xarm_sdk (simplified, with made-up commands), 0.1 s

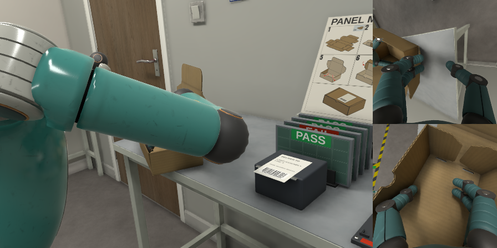R 473 87 827, 5 67 -74, 99 4 11, 70, tips 0 -44 145, 12 43 146, -12 43 146. L 475 314 889, 3 -50 -87, 23 85 -48, 43, tips 0 31 146, 12 -30 146, -12 -29 146. Base. Camera -34 -686 1192, 60 74 -31, 76 -65 -9
right.set_servo_cartesian([472.8, 87.4, 827.2, 171.7, -41.7, 97.9])
right.set_gripper_position(471)
right.move_thumb(0.0, -44.1, 145.5)
right.move_index(11.5, 42.9, 146.4)
right.move_middle(-11.5, 42.8, 146.5)
left.set_servo_cartesian([475.0, 314.3, 889.3, -151.1, 8.0, 169.4])
left.set_gripper_position(293)
left.move_thumb(0.0, 31.0, 145.5)
left.move_index(11.5, -29.7, 146.3)
left.move_middle(-11.5, -29.4, 146.3)
base.move(0.0, 0.0, 0.0)

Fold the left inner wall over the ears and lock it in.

right.set_servo_cartesian([478.9, 76.4, 826.2, 173.2, -42.1, 83.4])
right.set_gripper_position(476)
right.move_thumb(0.0, -44.6, 145.5)
right.move_index(11.5, 43.3, 146.4)
right.move_middle(-11.5, 43.1, 146.5)
left.set_servo_cartesian([518.2, 329.3, 884.2, -148.4, 12.1, 163.2])
left.set_gripper_position(298)
left.move_thumb(0.0, 31.6, 144.9)
left.move_index(11.5, -30.1, 146.4)
left.move_middle(-11.5, -30.2, 146.3)
base.move(-0.1, 0.0, 0.0)
